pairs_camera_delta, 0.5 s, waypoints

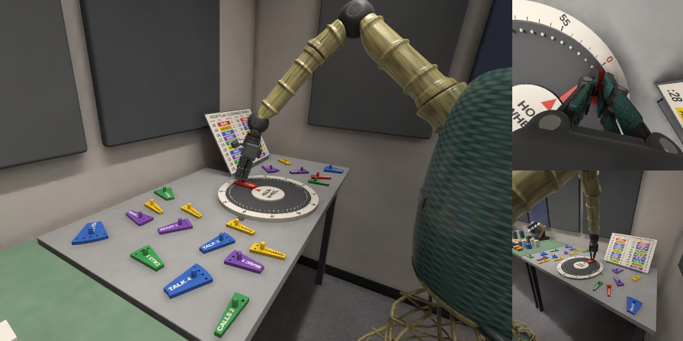R -62 20 1062, -30 92 26, -17 -32 93, 11. Camera 417, 5 -94 -33

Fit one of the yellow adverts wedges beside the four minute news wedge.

position x=+0 y=+0 z=+0 rotation rx=+0.0 ry=+0.0 rz=+0.0 grip=+15
